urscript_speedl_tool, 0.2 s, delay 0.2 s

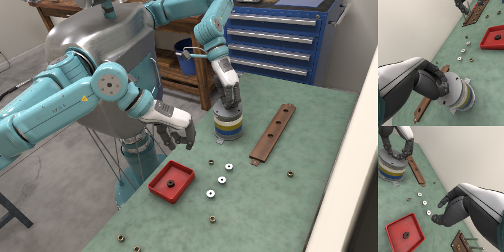R -83 437 437, 0 100 0, 99 0 -13, 13, tips 15 27 124, 16 67 126, 7 43 74. L 50 488 653, -2 100 -4, -48 2 88, 14, tips 15 -32 124, 24 -59 126, 6 -61 125. Base. Camera 606, -9 65 75, 99 14 0

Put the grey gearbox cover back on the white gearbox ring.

speedl(in_tool([0.000, 0.000, 0.000, 0.00, 0.00, 0.00]), a=5) # right
rq_move(222) # right
set_thumb([0.000, 0.000, 0.000]) # right
set_index([0.000, 0.000, 0.000]) # right
set_middle([0.000, 0.000, 0.000]) # right
speedl(in_tool([-0.001, 0.000, 0.024, 0.00, 0.00, 0.00]), a=5) # left
rq_move(255) # left
set_thumb([0.000, 0.000, 0.000]) # left
set_index([0.000, 0.000, 0.000]) # left
set_middle([0.000, 0.000, 0.000]) # left
set_base([0.000, 0.000, 0.00])
